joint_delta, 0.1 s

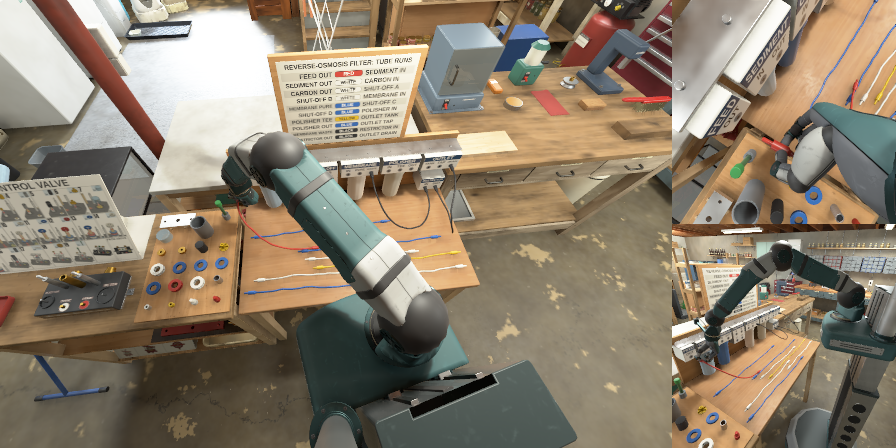R joints -27 61 76 27 137, 664 320 211, 39 66 -64, -10 -66 -74, 1, tips 17 34 106, 19 56 108, 6 45 63. Torso joints 843. Base. Head -18 58. Camera 6 152 980, 50 -16 -85, -31 -95 0

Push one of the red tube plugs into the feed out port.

R507537431547550499t502518489i504481487m500500500 B500500500
